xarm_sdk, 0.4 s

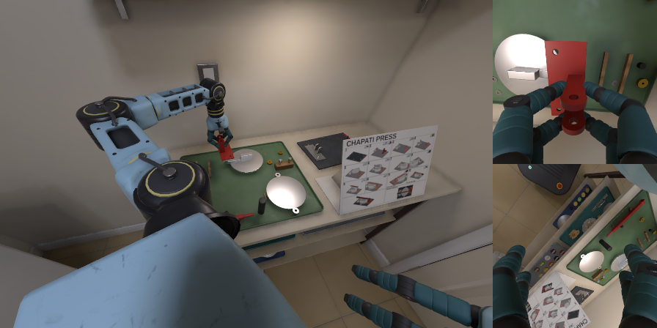R 262 -24 1157, 1 39 -92, -48 81 34, 112, tips 19 -66 131, 19 66 131, -19 66 131, -19 -66 131. L 275 614 992, 2 0 -100, -98 21 -2, 15, tips 18 15 129, 19 -16 130, -19 -5 126, -19 5 126. Base. Head 60 46. Camera 90 73 1435, 35 60 -72, 87 -50 0
right.set_servo_cartesian([261.5, -24.3, 1157.3, 159.8, 11.1, -153.5])
right.set_gripper_position(850)
right.move_thumb(18.6, -66.0, 131.1)
right.move_index(18.6, 65.8, 131.2)
right.move_middle(-18.6, 65.8, 131.2)
right.move_ring(-18.6, -65.9, 131.1)
left.set_servo_cartesian([275.1, 614.2, 991.7, -179.1, 0.2, -102.4])
left.set_gripper_position(113)
left.move_thumb(18.2, 15.3, 129.4)
left.move_index(18.6, -15.8, 130.4)
left.move_middle(-18.6, -4.8, 125.8)
left.move_ring(-18.6, 4.8, 125.8)
base.move(0.0, 0.0, 0.0)
head.move(60.0, 45.7)

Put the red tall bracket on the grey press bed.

right.set_servo_cartesian([262.3, -25.1, 1157.0, 159.7, 11.0, -153.5])
right.move_thumb(18.6, -65.8, 131.2)
right.move_index(18.6, 65.7, 131.2)
right.move_middle(-18.6, 65.7, 131.2)
right.move_ring(-18.6, -65.7, 131.2)
left.set_servo_cartesian([276.1, 613.4, 992.3, -179.2, 0.2, -102.4])
left.set_gripper_position(0)
left.move_thumb(18.2, -12.3, 114.9)
left.move_index(18.6, 27.2, 98.5)
left.move_middle(-18.6, 22.5, 105.7)
left.move_ring(-18.6, -21.7, 106.0)
base.move(91.8, -24.8, 0.1)
